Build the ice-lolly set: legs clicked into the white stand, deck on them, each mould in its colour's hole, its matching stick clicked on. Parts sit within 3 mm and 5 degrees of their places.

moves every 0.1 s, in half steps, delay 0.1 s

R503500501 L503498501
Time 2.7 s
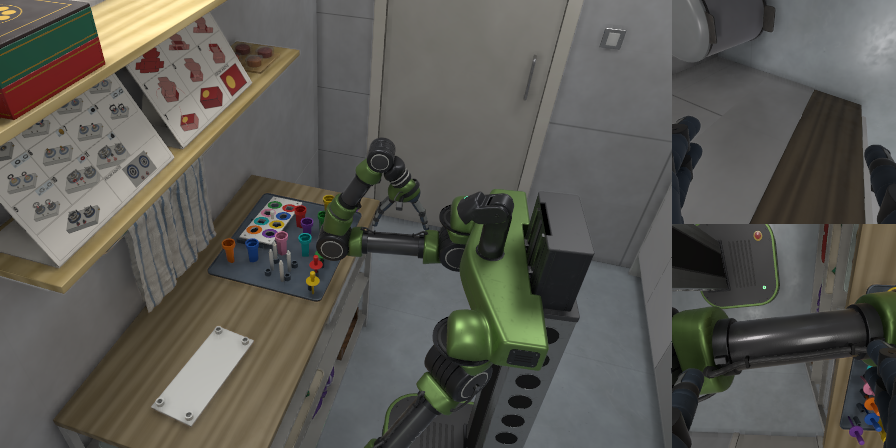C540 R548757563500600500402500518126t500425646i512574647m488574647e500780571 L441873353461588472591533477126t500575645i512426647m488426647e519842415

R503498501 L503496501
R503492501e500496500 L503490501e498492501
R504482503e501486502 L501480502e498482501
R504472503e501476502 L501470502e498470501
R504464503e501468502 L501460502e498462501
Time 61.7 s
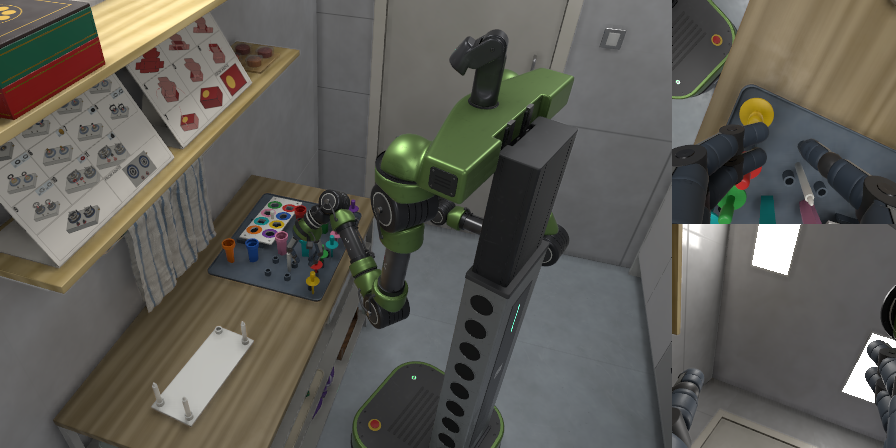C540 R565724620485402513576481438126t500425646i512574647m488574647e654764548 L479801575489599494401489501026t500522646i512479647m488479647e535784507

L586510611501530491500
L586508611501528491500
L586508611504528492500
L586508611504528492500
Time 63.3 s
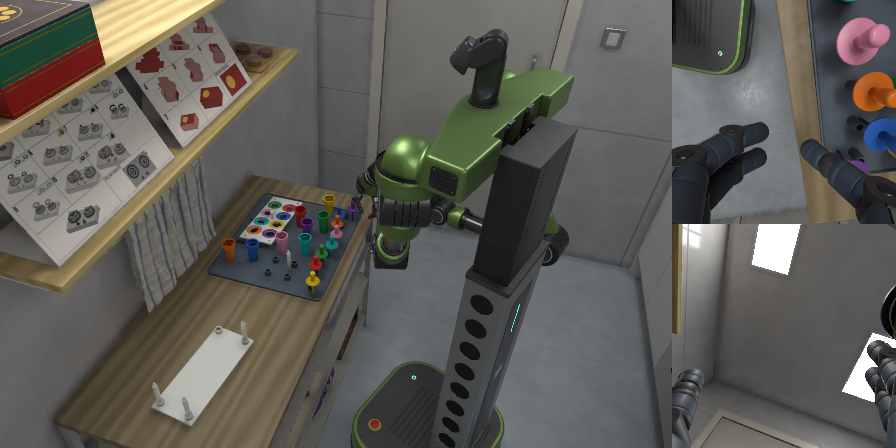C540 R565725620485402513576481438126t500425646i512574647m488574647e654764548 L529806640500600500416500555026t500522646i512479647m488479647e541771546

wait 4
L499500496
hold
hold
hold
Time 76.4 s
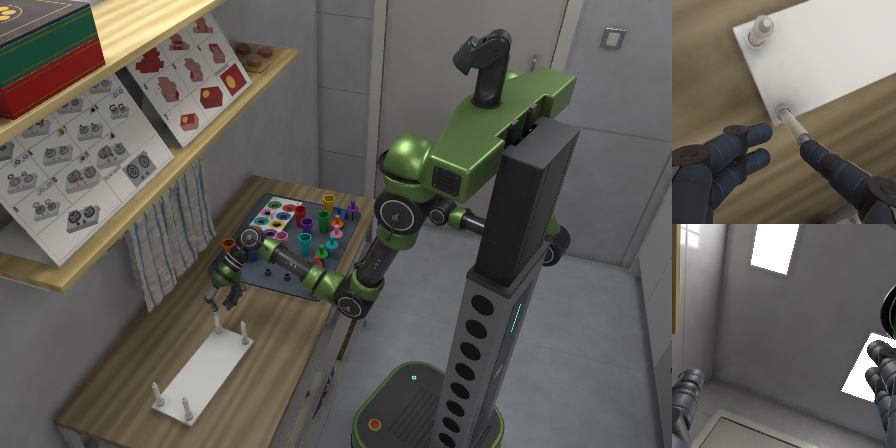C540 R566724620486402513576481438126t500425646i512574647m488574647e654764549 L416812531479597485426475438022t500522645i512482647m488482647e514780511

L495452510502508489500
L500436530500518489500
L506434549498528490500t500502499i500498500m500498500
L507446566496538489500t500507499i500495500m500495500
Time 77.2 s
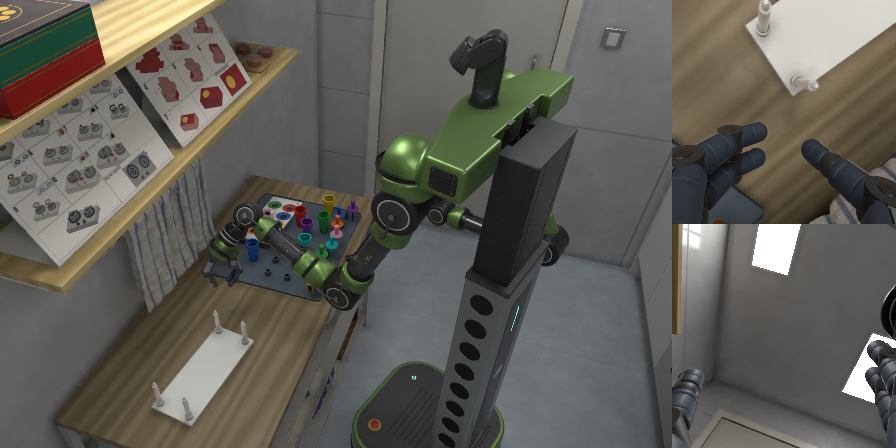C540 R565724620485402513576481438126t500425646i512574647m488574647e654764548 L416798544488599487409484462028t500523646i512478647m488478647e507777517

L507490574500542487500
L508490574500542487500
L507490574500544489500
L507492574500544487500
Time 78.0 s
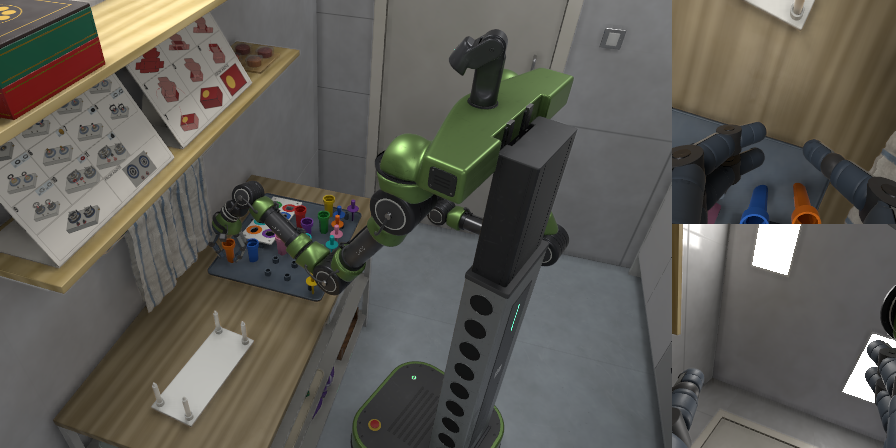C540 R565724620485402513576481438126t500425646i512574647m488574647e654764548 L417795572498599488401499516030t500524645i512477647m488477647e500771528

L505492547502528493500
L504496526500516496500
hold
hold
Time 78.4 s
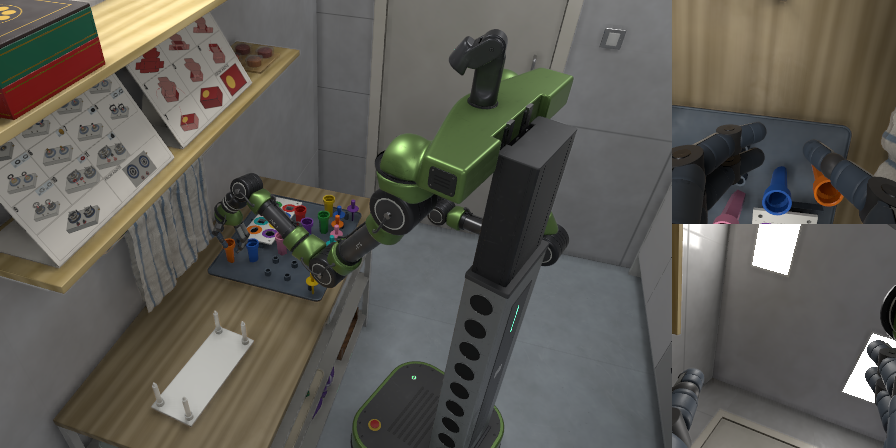C540 R565724620485402513576481438126t500425646i512574647m488574647e654764548 L418794580500599489405503530030t500524645i512477647m488477647e498769531

hold
hold
R502492499e498492501 L502490499e500492500
R502478499e498480501 L502478499e500478500
R502460499e500462500 L502458499e500462500
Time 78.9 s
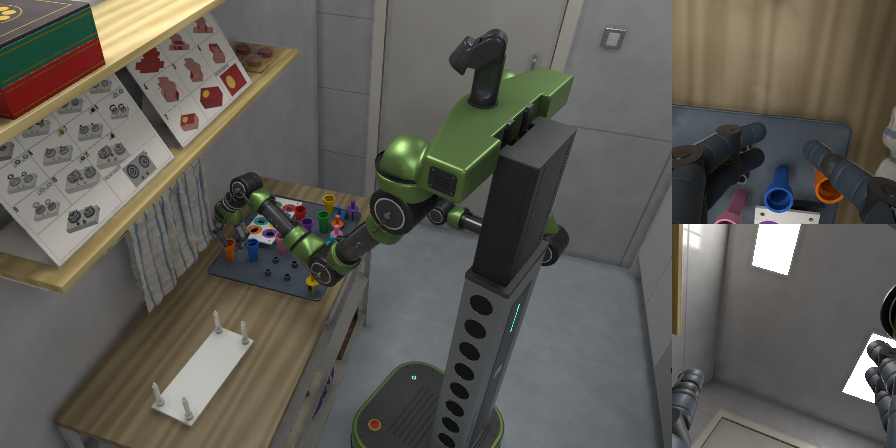C540 R565723620485402513576481438126t500425646i512574647m488574647e654763548 L418793580501599489405504531030t500524645i512477647m488477647e498767531

R501444497e500452500 L501444497e498450501
R503434497e500446500 L501434497e496444501
R503438497e500446500 L501436497e498444501
R502440499e500446500 L502440499e498446501
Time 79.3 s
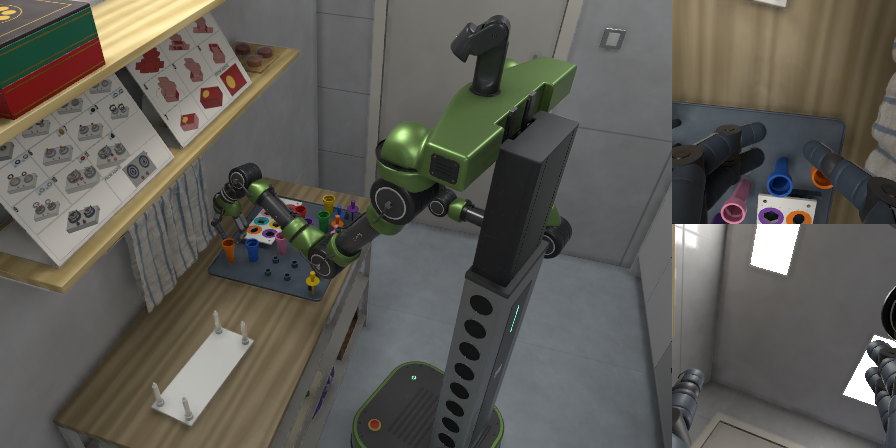C540 R565714620485402513576481438126t500425646i512574647m488574647e654757548 L418784580500599489405504531030t500524645i512477647m488477647e498761531

R502446499e498448501 L502446499e500446500
R502446499e498448501 L502446499e500446500
R502448499e500448500 L502446499e500446500
R502448499e500448500 L502446499e500446500
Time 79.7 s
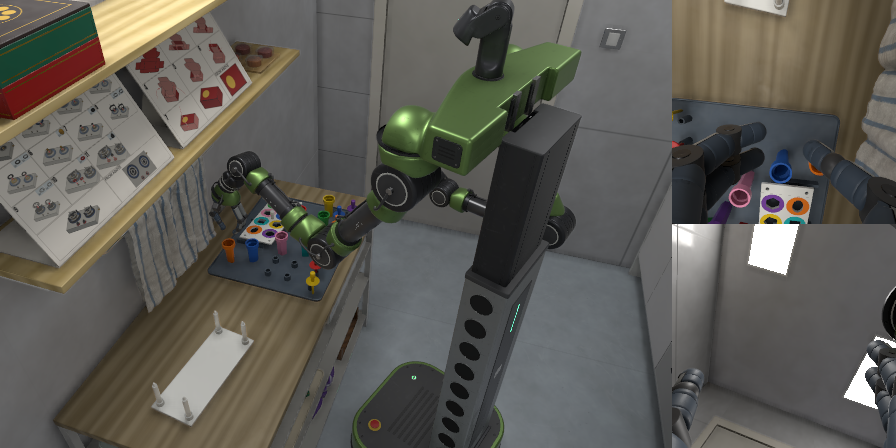C540 R565705620485402513576481438126t500425646i512574647m488574647e654748548 L418775580500599489405504531030t500524645i512477647m488477647e498752531

R503448497e500448500 L502446499e500448500
R503454497e500450500 L502452499e501450497
R503466497e499456503 L502466499e503456497
R502482499
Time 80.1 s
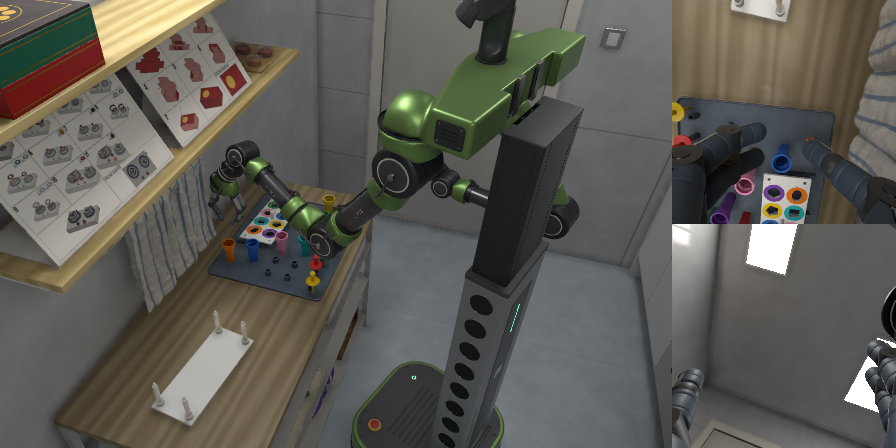C540 R565697620485402513576481438126t500425646i512574647m488574647e654739548 L418766580500599489405504531030t500524645i512477647m488477647e498743531

hold
hold
hold
hold
hold
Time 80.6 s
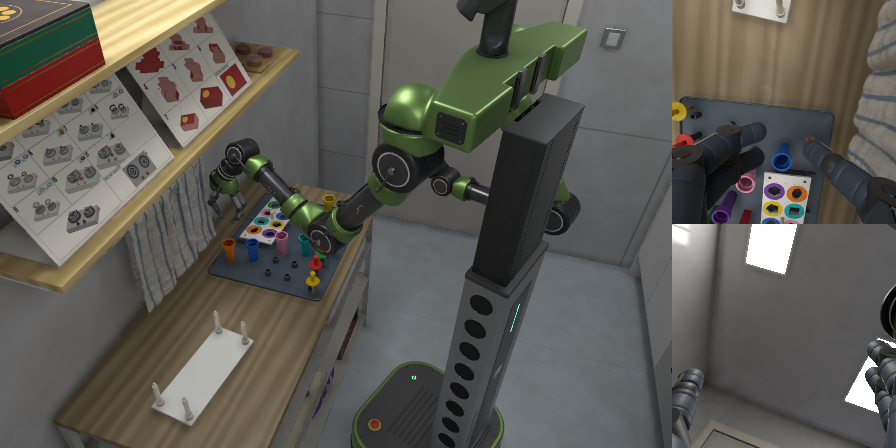C540 R565695620485402513576481438126t500425646i512574647m488574647e654735548 L418765580501599489405504531030t500524645i512477647m488477647e498740531

B504498493
B511493479
B521487461
L500500506500500500500 B529482446
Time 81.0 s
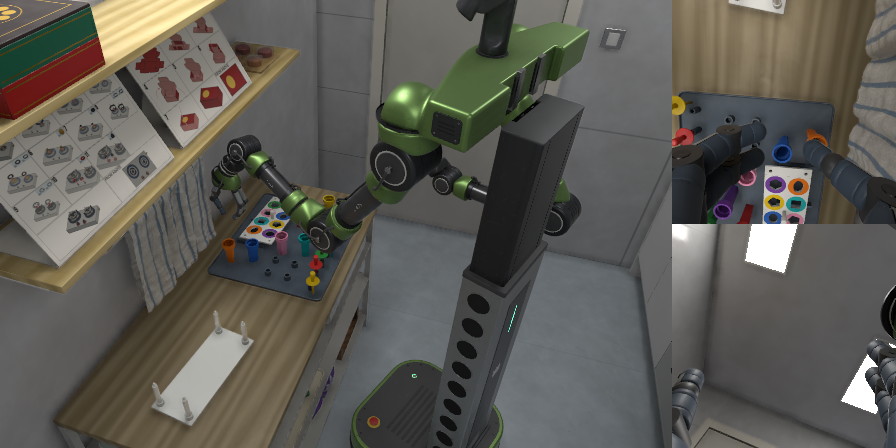C540 R567695622486402513573481435126t500425646i512574647m488574647e653735549 L419764588500599490406504534030t500524645i512477647m488477647e497740535

B534478435
L500502509 B537476430
B537476430
B533478436
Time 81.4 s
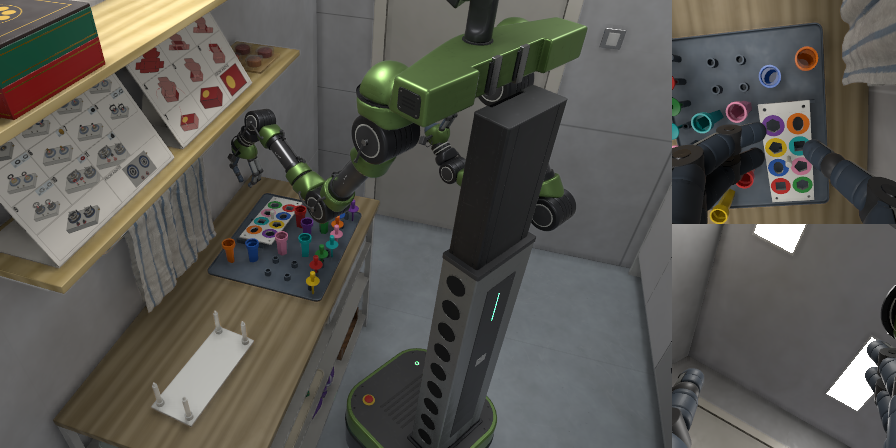C540 R580695643488402516560480423126t500425646i512574647m488574647e651735552 L428765635498599490414504551030t500524645i512477647m488477647e495740565

B527482447
B519488463
B510494480
hold
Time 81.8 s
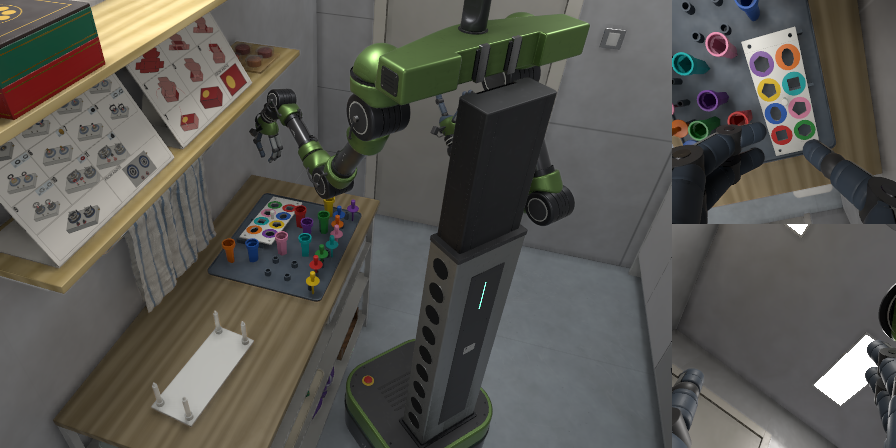C540 R593696655491402517549480415126t500425646i512574647m488574647e650735555 L442765669497599490422504562030t500524645i512477647m488477647e499740594

hold
hold
hold
hold
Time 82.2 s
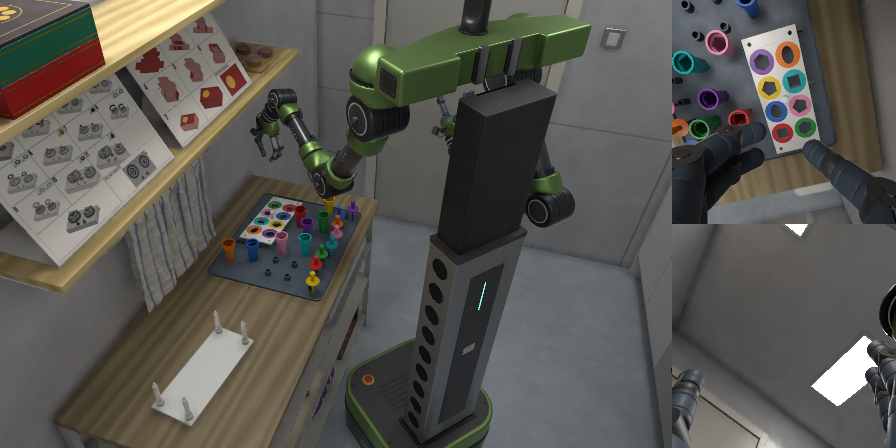C540 R592695653491402517549481415126t500425646i512574647m488574647e650735555 L441765667497599490422504562030t500524645i512477647m488477647e499740594

hold
hold
hold
hold
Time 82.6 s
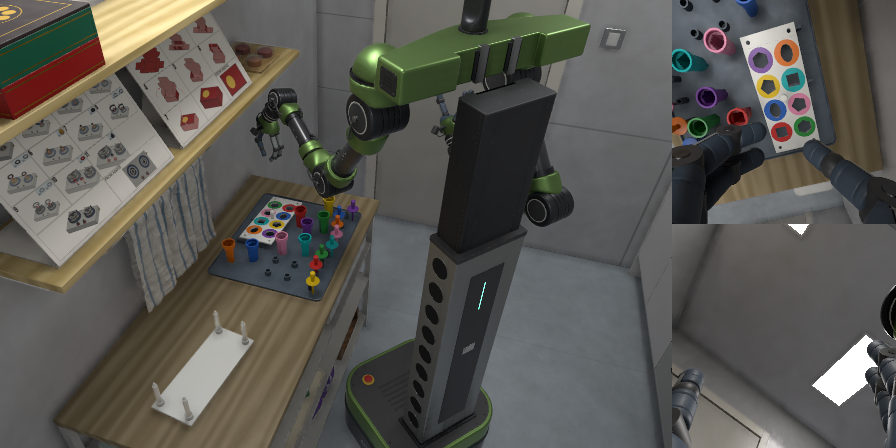C540 R593695654491402517549481415126t500425646i512574647m488574647e650735556 L441765669497599490422504562030t500524645i512477647m488477647e498740594

hold
hold
hold
E505501
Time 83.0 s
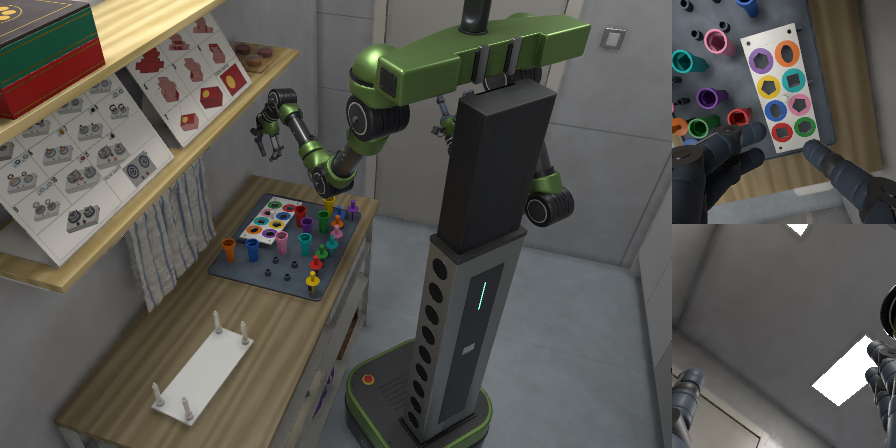C540 R592695654491402517549481415126t500425646i512574647m488574647e650735556 L441765668497599490422504562030t500524645i512477647m488477647e498740594

E525505
E555510
E584516
E596518
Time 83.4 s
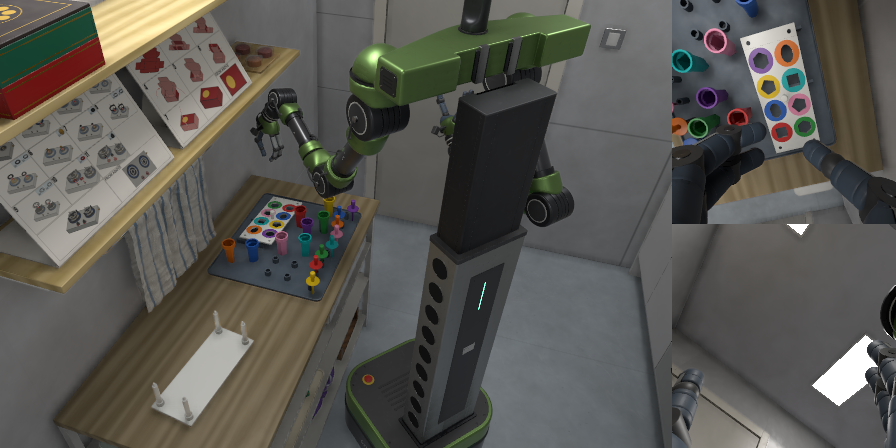C540 R592695654491402517549481415126t500425646i512574647m488574647e650735556 L441765668497599490422504562030t500524645i512477647m488477647e498740594

E586517
E557511
hold
hold
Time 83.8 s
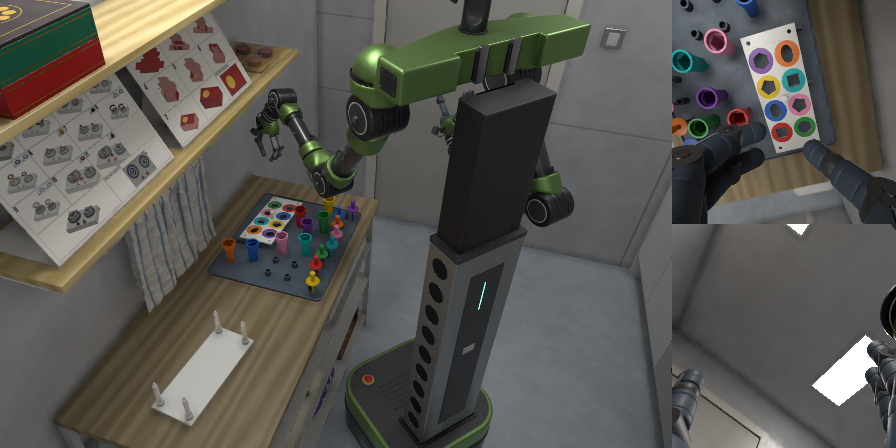C540 R592695654491402517549481415126t500425646i512574647m488574647e650735556 L441765668497599490422504562030t500524645i512477647m488477647e498740594

hold
hold
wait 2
L501520498
L501542498
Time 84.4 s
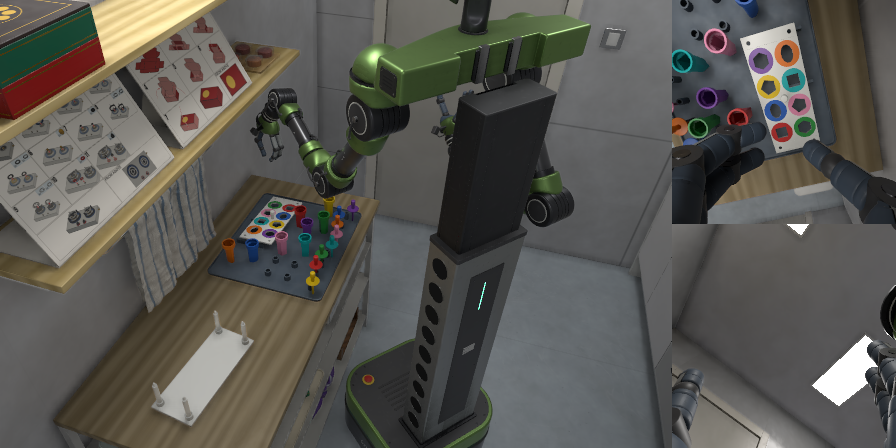C540 R592695654491402517549481415126t500425646i512574647m488574647e650735556 L441765668497599490422504562030t500524645i512477647m488477647e498740594

L501568496500502500500
L501584496
L501604496500504500500
L500620494
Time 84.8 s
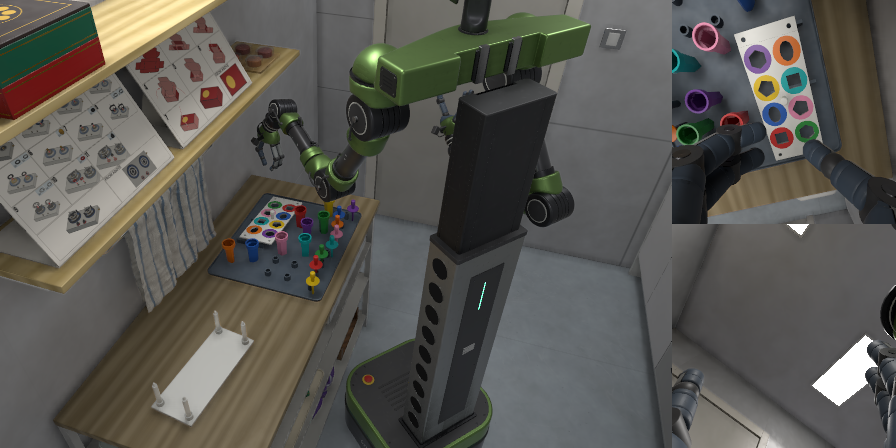C540 R592695654491402517549481415126t500425646i512574647m488574647e650735556 L441776668497599490422504563030t500524645i512477647m488477647e500741592

L500630494500504500500
L499626494
L501610496
L501584496502502501500
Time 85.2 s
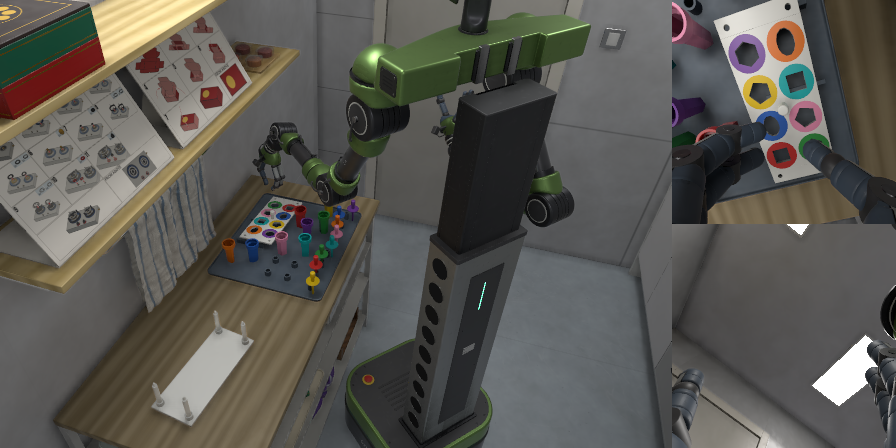C540 R592695654491402517549481415126t500425646i512574647m488574647e650735556 L441798667497599489424505564030t500524645i512477647m488477647e501743589

L501550498
hold
hold
hold
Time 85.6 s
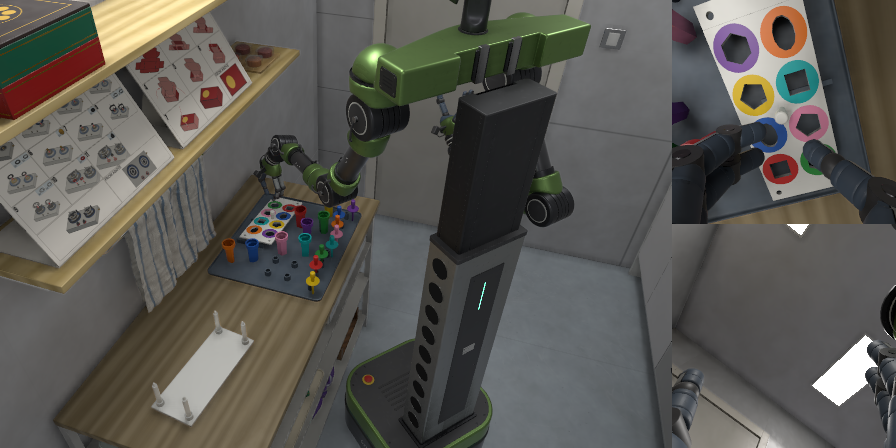C540 R592695654491402517549481415126t500425646i512574647m488574647e650735556 L441807667496599490424504565030t500524645i512477647m488477647e502744588

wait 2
L499518496
L499540494
L498560492
L498564492500502500500i500501500
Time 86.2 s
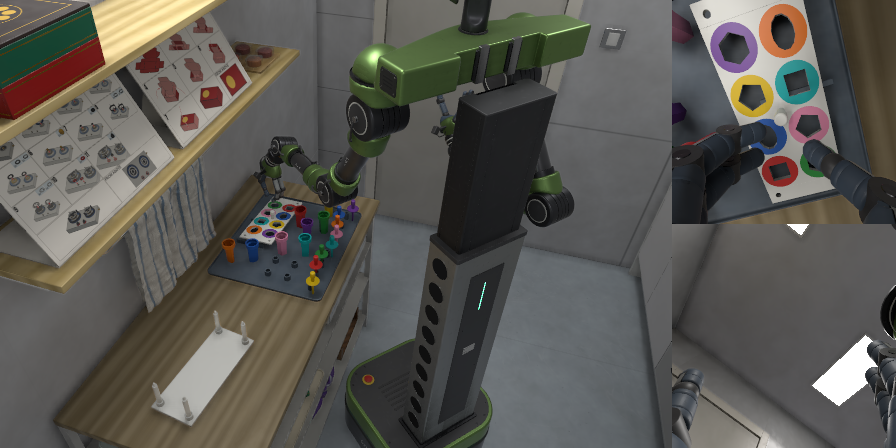C540 R592695654491402517549481415126t500425646i512574647m488574647e650735556 L440811667496599490424504565030t500524645i512477647m488477647e501743588

L498566492t500497499i500503499m500503499
L498564492t500498500i500502500m500502500
L500556492500500500500t500497499i500502499
L500544494t500495499i500504499m500504499
